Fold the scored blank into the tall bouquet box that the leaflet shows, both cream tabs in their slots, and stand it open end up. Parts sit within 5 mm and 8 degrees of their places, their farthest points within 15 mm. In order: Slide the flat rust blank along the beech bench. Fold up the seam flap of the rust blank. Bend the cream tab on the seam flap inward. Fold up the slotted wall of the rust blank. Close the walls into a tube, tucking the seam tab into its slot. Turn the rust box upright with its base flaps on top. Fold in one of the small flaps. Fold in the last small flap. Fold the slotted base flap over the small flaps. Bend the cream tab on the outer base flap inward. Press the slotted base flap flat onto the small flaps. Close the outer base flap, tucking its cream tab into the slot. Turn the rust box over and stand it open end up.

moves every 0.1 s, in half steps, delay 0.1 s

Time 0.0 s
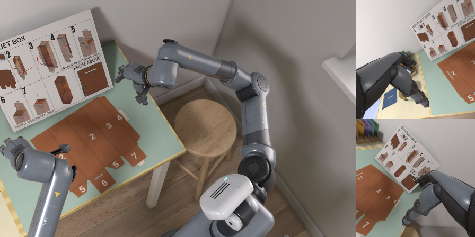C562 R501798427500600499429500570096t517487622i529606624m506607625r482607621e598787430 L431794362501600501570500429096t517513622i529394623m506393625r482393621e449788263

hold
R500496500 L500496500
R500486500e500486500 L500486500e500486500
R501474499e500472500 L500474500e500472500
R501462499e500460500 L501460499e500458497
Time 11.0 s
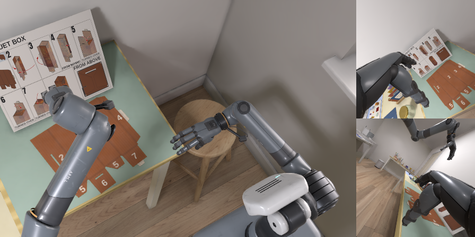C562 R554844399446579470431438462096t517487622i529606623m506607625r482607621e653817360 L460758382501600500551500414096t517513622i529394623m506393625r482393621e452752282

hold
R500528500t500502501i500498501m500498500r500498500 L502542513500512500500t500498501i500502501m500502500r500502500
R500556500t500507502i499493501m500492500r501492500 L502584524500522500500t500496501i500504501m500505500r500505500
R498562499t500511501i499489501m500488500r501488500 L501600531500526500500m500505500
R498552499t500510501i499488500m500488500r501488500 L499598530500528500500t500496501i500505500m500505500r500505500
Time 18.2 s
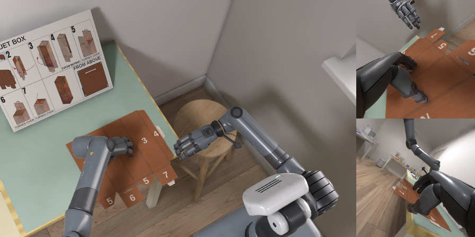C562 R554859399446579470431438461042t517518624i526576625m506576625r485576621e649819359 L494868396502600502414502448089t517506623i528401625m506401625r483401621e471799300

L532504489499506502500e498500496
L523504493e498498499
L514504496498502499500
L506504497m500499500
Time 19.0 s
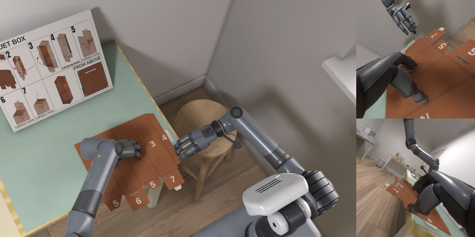C562 R554860399446579470431439461042t517518624i526576625m506576625r485576621e649819359 L500868394502600502413502451089t517506623i528401625m506401624r483401621e471799298

R487546506
R488544505500498500500
R485534498
R479520492
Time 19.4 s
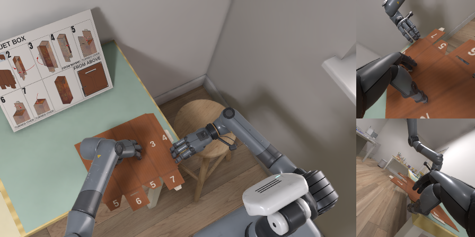C562 R551869400447579469432438460042t517518624i526576625m506576625r485576621e643820361 L500868394502600502413503451089t517506623i528401625m506401625r483401621e470799298

R469508486 L501504498
R465496481 Lm500498500
R474462485
R488434493
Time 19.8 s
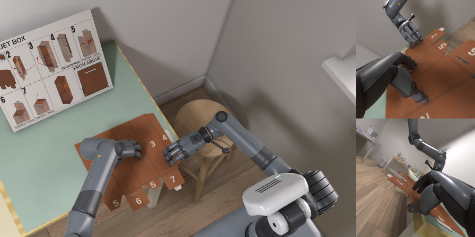C562 R544870396447579469432438460042t517517624i526576625m506576625r485576621e639822361 L500868394502600502413503451089t517506623i528401625m506401625r483401621e471799298

R484432500502500497500
R473444503504500493500r500498500 Lt500500501
R464450497507500488500t500505500i500498500m500499500r501494500 Lm500499500
R458456489509500485500t500510499i500495500m500497500
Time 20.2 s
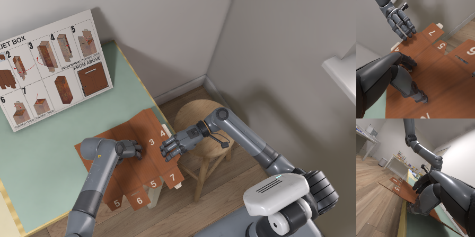C562 R540856396450582471430442458043t517517624i526576625m506576625r485575621e642821362 L500868394502600502413503451089t517506624i528401625m506400625r483401621e471799298

R455462482512500479500t501516497i499492499m500496499 Lt499500500
R453468477514500476500t500514497m500496499
R449476472514500476500t500508498m500498499
R446484470514500476500t499493502i500501501m500499501 Lm500501500
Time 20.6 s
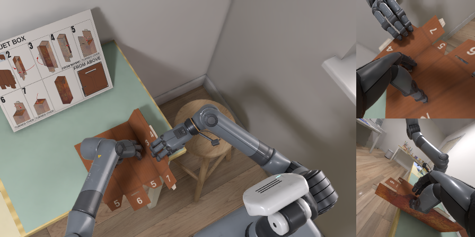C562 R531848392465591479422459453023t518530622i525568624m506572624r485570621e639819367 L500868394502600502413502451089t517505624i528401625m506400625r483401621e471799298

R446492470514500476500t499495502m500501501r500496500
R454500475515500479500t500501500i500499500m500499500
R490500497504500498500t501512497i500494498m500497499
R529498522490500517500t501513497i499493498
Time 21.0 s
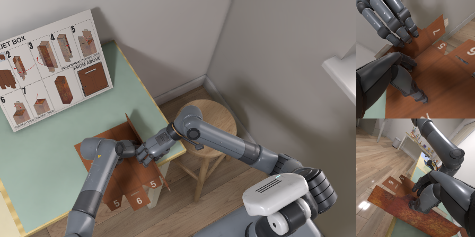C562 R521847386480597488417477450026t518527623i525568624m506571624r486567621e630817373 L500868394502600502413502451089t516506624i528401625m506400624r483401621e471799298

R552502533485500526500 Lt500500499
R556508535485500526500t500505499i500497500m500497500r500499500 Lt501500499m500501500
R551514535485500526500t500507498i500495499m500496499r500497500 L500504500
R545522534485500526500t500504499i500496500r500496500
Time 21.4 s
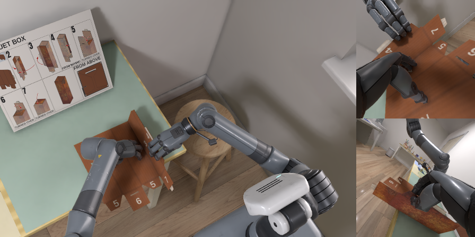C562 R531848393463590479422457454010t518538620i525562623m506567624r486566621e638818369 L500868394502600501413502451089t516506623i528401625m506401624r483401621e471799298

R544530531483500525500t500508497i500494499m500496499r500496500 Lt500500501
R541530529484498523500t500507498i500495499m500496500r500497500
R526520520490498517500t501508498i500495499m500496500r500498500
R509506512494500510500t501508498i499493498m500496500r500497500 Lm500500501
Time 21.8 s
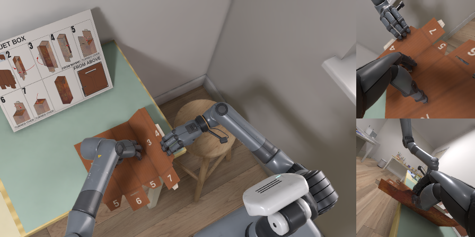C562 R540853399447579469433438459000t518544619i525558623m506562623r486562621e641819365 L500868394502600502413502451089t517506624i528401625m506401624r483401621e471799299

Rt501509497i499491497m500496499r500497500
Ri499490497r500497500
Rt501510496m500497500r500497500 Lt500501499
Rt501511496i499490497r500496498 Lt500499500i500502500m500501500
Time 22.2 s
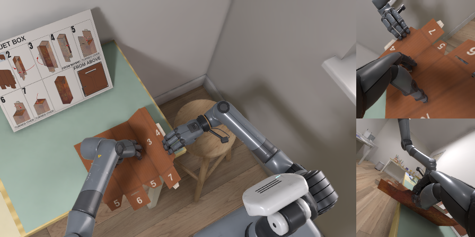C562 R540853400444576467434435461000t518544620i524557623m506559622r486559621e640820365 L500868394502600502413502451088t517505624i528401625m506400625r483401621e471799299

Rt501512495i499490496r500496498 Lt500495501i500504501m500502500
Rt501513495i499489496m500497499 Lt500493502i500504501m500503500
Rr500498499 Lt500496501m500502500
Li500501500
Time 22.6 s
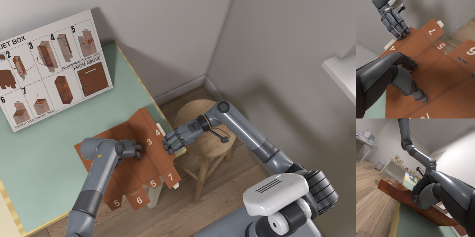C562 R540853400445577467434436461000t518544620i524557623m506558623r486558621e640819365 L500868394502600502413502451084t517503625i528404626m506401624r483401621e471799298

Ri499488496m500497499 Lt500497500
Rt502514494
Lt500498500i500499500
hold
L500500500t500496501i500501500m500502501r501507500
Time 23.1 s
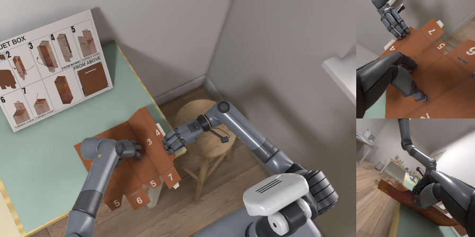C562 R540853400445577467434436461000t518544621i524557624m506558623r486558621e640819365 L500868394502600501413502451084t517503624i528404626m506401624r483401621e471799299

L505478503498500499500t501486502i500507501m500505501
R499500502501500498500 L511452509499500497500t501474501i499513501m500508500
R500500500507500488500t502515494i499487495m500496499 L518442517499498497500t501471499i499515500m500509499
R498500499515500479500 L524448521498498496500t500514498i501492499m500500499
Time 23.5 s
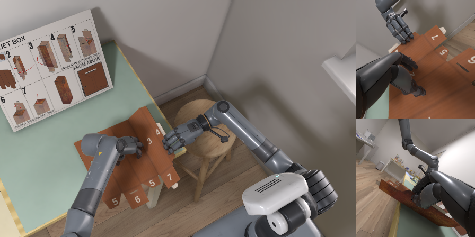C562 R540853400446578468433437460000t518544621i524557624m506558623r486558621e640819365 L501861395503600501413503451058t517485626i527414626m506408625r483407621e470798299

R500500500512500484500 L520468517499500497500t499518498i501492498m500502500r501506500
R500500500 Lt499513498i500499498m500507500r501511500
Rt503516492i499486494m500496498r500499500 Lt500497498i499507499m500512500r501512500
R500500500 Lt500492499i499510500m500512500r501512500
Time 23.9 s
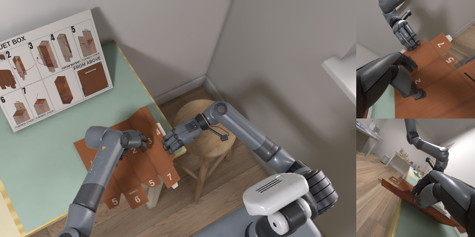C562 R540853401454584473428446456000t518544621i524557624m506558624r486558621e642818367 L505856398504600500413504451065t517495624i527412625m506414624r484415621e469796301

Lt500489500i499512500m500512500r501512500
R500500500 Lt500489500i499512500m500512500r501512500
Lt500489500i499512500m500512500r501512500
L500498500t500490500i499512500m500512500r501512500
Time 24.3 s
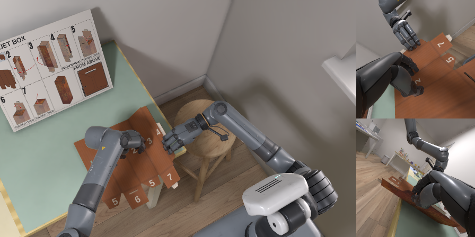C562 R540853401453584473428446456000t518544621i524557624m506558623r486558621e642818367 L505856398504600500413504451039t517483624i526426625m506429625r485430621e469796301

R501502498 L498496499t500490500i499512500m500510500r500505500
R499502497504502493500 L509488508501500498500t500490500i499506500m500505500r500505500
R498502499511502481500 L527474521t500490500i499506500m500503500
R497502498516500472500 L541468533499498497500t501491498i499507498m500504499
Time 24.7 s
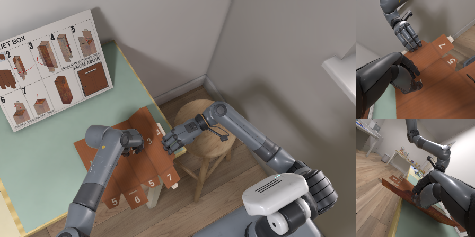C562 R540854400457587475426450456000t518544621i524557624m506558623r486558621e642818367 L506854399505600501413505451015t517471624i525438625m506440625r486439621e469796302

R497502498517500471500 L547474539498498496500t502481493i499515495m500508497
R497504498516500472500 L547480539499498497500t500499500i500501500m500499500
R497504498518500473500 L547484539499498497500t500496499i500501500m500500499
R497506498519500472500 L548490540500498496500t499507503i500495502m500496502
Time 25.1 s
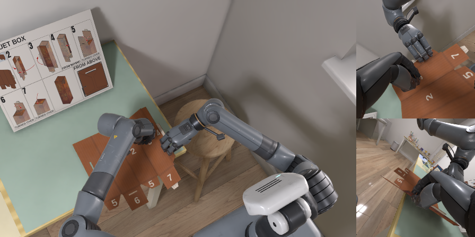C562 R540855401476596487417473451000t518543621i524556624m506557623r486558621e643815372 L516848407507600499414506449000t517461622i524445623m506444623r486441621e473795310

R495508497517500471500 L551494539500500496500t500502501i500499501m500500501
R497514498517500471500t503518492m500496499r500500501 L551502539499500497500t501495499i500503499m500502500
R500522500519500472500 L548510540499498497500t500502501i500498500m500499500
R500526500518500473500 L541520533500498496500m500499500
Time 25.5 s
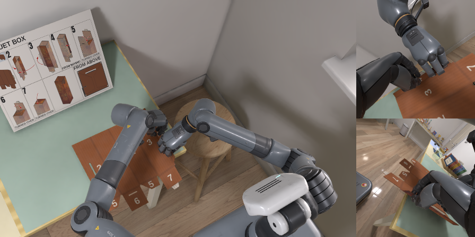C562 R540857401498600500414499449000t518543621i524556624m506557624r486558622e640813377 L528848416510599499414508449000t518460622i524446624m506443624r486441621e480796320

R498528499516500472500m500497499r500495498 L530528525500498496500
R497526498516500472500 L517528515500498496500
R495524497516500477500 L509520508
R495518497512500484500 L504510505
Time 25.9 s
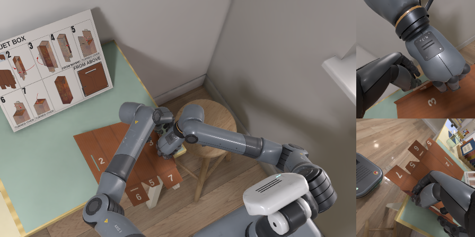C562 R541863401519597513416522450000t518543621i524556624m506557624r487557621e635812380 L534853421513599498415510448007t517465624i525441624m506442624r486441621e487797325

R497512498507500488500 L503502502500500500500
R498508499i499486494r500498499 L502500501
L500500500
hold
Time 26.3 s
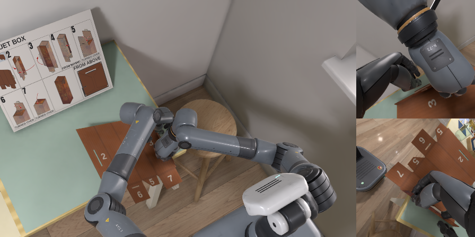C562 R540866401526595517418531451000t518543621i524556624m506557624r487556621e631812381 L534854421513599498415510448007t517465624i525441624m506442624r486441621e488797326

hold
R501502498 L490506497502502497500
L485512494504506493500
R500504500 L489516496
R500504500t503519491m500497499r500499500 L495516497501502498500
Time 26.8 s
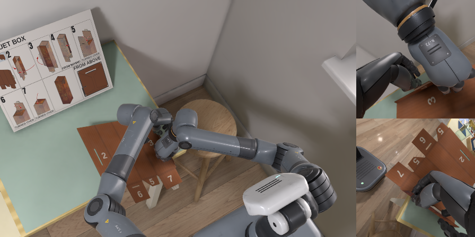C562 R540866401525595517418530451000t518543621i524556624m506557624r487556621e631812381 L532855421516599499415513450007t517465624i525441624m506442624r486441621e488798325

L499514497
L501510498
R500502500 L497510498
L493512496
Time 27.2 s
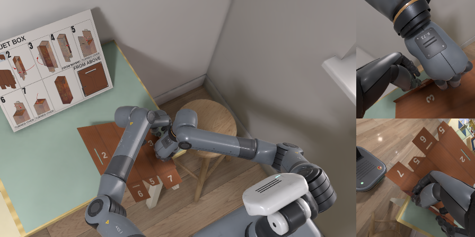C562 R540866401525595517418530451000t518543621i524556624m506557624r487557622e631812381 L532858421517599500414515450006t517464624i525441624m506442624r486441621e488798325

L491514495
L491514495
L494516494t499504501
L496518495t499505501
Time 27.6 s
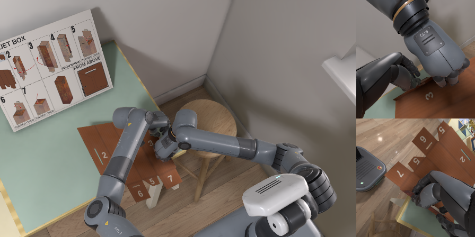C562 R540866400525595517418530451000t518544621i524556624m506557624r487557622e631812381 L530859420517599500414515450004t517462623i525441624m506442624r486441621e488799324

L498520496t499506501
L500516500
L500512500
L500508500
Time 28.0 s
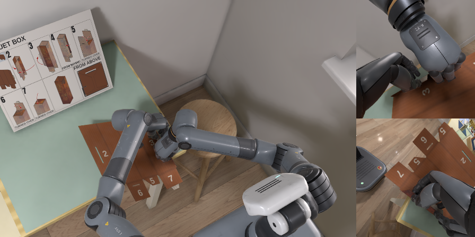C562 R540867400525595517418530451000t518544621i524556624m506557624r487557622e631812381 L529862419517599500414514450009t517467624i525441624m506442624r486441621e488800324

L502508501t500500501
L503510502
L503512502t500499500
L502510501
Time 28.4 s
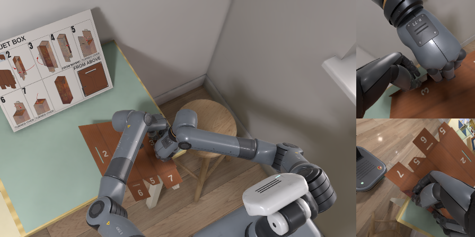C562 R540867401526595517418531451000t518544621i524556624m506557624r487557622e631812381 L530863419517599500414514450009t516467624i525441624m506442624r486441621e490800325

Rt504519491i499485494m500496498r500499500 L502508501
L502508501
L502506501
hold
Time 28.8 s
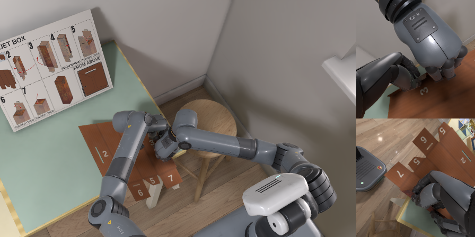C562 R540867401525595517418531451000t518544621i524556624m506557624r487557622e631812381 L530865420517599500414514450008t517466624i525441624m506442624r486441621e491800325

Lt500499500
Li500502500m500502500r500503500
Li500504500m500504500r500506500
Li500504500m500504500
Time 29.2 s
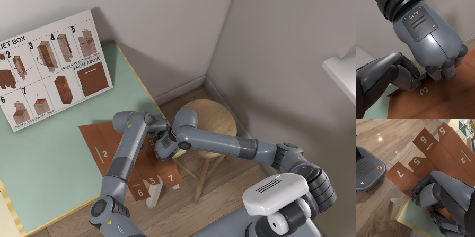C562 R540867401525595517418531451000t518544621i524556624m506557624r487557622e631812381 L530865420517599500414514450007t517466624i525442624m506442624r486441621e491800325

L502500501i500505500m500505500r500505500
Lt500498500i500502500m500500499r500501499
Lt501489497i500503498m500501499r500502499
Lt502480493i499507496m500503498r500503499
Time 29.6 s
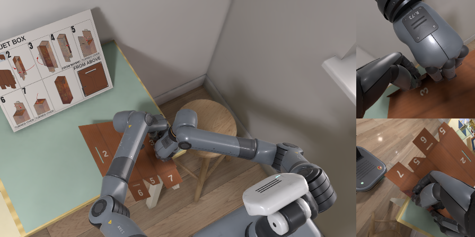C562 R540867401525595517418530451000t518544621i524556624m506557624r487557622e631812381 L531865420517599500414514450003t517466624i524446625m506446625r487446621e491800325

Lt503477490i499511495m500506497r500503499
Lt503480491r500504498
Lt503480492m500506498r500505498
Lm500506498r500504498
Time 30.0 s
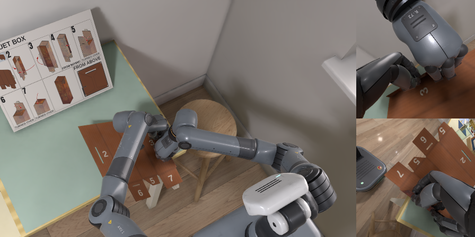C562 R540866401525595517418530451000t518544621i524556624m506557624r487557622e631812381 L530866420517599500414514451000t517461623i524448623m506446624r487447621e491800325

hold
L502500501
hold
hold
Ri499484493r500500501
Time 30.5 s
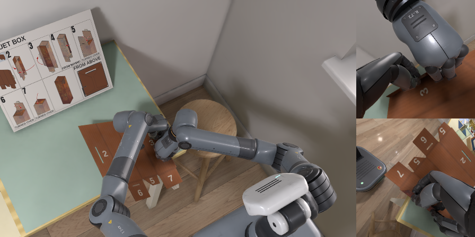C562 R540866401525595517418530451000t518544621i524556624m506557624r487557623e631812381 L531866420517599500414514451000t516462623i524448623m506447624r487447621e491800326

Lt502484494i499507497m500504498r500502499
L502498501t501495498i500502499m500501499r500501500
Rt503518492i499486494m500498500r501492497 L500498500t500501500i500499500m500499500r500499500
L500498500t500501500i500499500m500499500r500499500
Rt503518491i499485493m500498499r500495498 Lt500501500i500498500m500498500r500498500
Lt500502500i500498500m500497500r500497500
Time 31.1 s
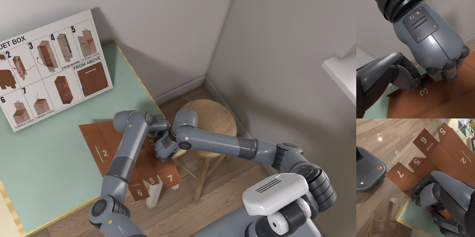C562 R540866401525595517418530451000t518544621i524556624m506557624r487555622e631812381 L531865420517599500414514450002t516464623i524447624m506446624r487446621e491800325

Lt500504500i501494500m500493500r499493500
Lt500505500i501494501
Rt503519491r500497499 Lt501505500i500495501
Li500497501r500498500
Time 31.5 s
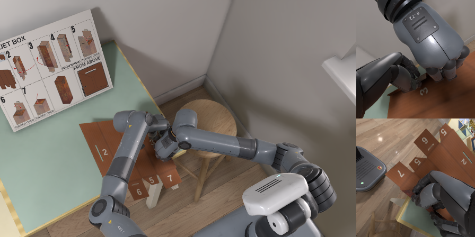C562 R540867401525595517418530451000t518544621i524556624m506557624r487555622e631812381 L531865420517599500414514450012t516469623i525441624m506439624r486439621e491800325

Lt500501500
L498492499t500499500
L497482498i500499500
L491468495e477490491
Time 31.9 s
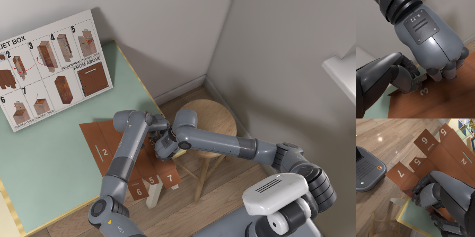C562 R540867401525595517418530451000t518544621i524556624m506557624r487556622e631812381 L530864420517599500414514450015t517470623i525439625m506438624r486438621e491800325

L488460493t500498500e470488487
Rm500497499r500498499 L486464492t500499500e475490487
L486472492
L491484495
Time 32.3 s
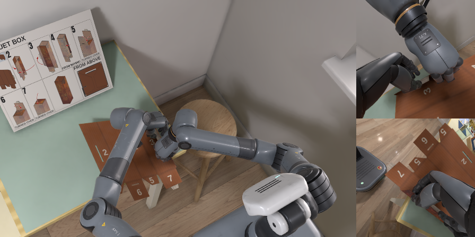C562 R540867401525595517418530451000t518544621i524556624m506557624r487556622e631812381 L528856418516599500414514450014t517469623i525438625m506438624r486438621e485798323

hold
hold
R504498500493500512500 L482468483508500491500t500503500i500496500m500496500r500496500
R510496503487498525500 L463436464513500482500t500507500i501493500m500493500r499493500
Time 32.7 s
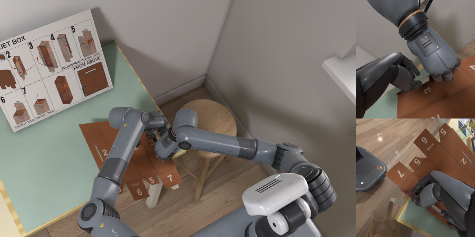C562 R540867401524596516418529451000t518544621i524556624m506557624r487556622e631812381 L527854418518598500414516451014t517469623i525438625m506438624r486438621e484798322

R511496504485498529500 L445436447513500482500
R511498504484500530500 L438448440512500484500
R511500504484500530500 L433460437511500486500
R512500507484500530500 L432466434508502486500
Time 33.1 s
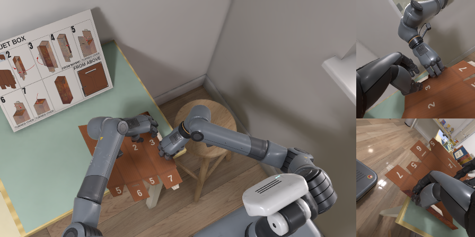C562 R542866401502600505414504449000t518544621i524556624m506557624r487556622e639813377 L515841406530595511418531453027t517475623i526431625m506432624r485431621e474799307

R512500507484500530500 L430472433508502486500
R512502507484500530500 L429476432508500486500
R510502506484498530500 L428478429507500488500e481490430
R511504504484498530500 L427482431507502488500e485486435
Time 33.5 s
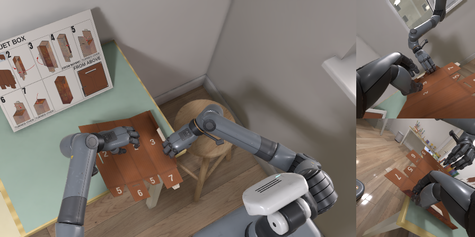C562 R544866402479597493417478450000t518544621i524556624m506557624r487556622e645814373 L500835392539591517421542455028t517476623i526431625m506431624r485431621e468799290

R511504504483500529500 L427486431510502487500e491490441
R510506506483500529500i499484493r500499500 L427490431508500486500
R509506505484500530500 L427496431508500486500
R508504502485500529500 L429506432511502486500
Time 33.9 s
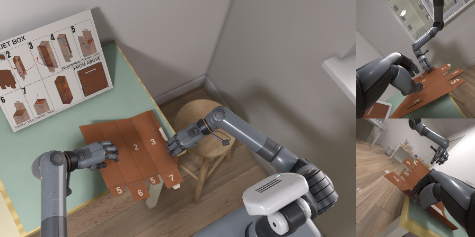C562 R545866403457588481425453454000t518544621i524556624m506557624r487556623e645816369 L484832377547585524425552459028t517476623i526431625m506431624r485431621e466797276

R505502503493500517500 L435522436514502480500
R502502501497500505500 L447536448516500477500
L478534475510500483500
L506522501505502491500
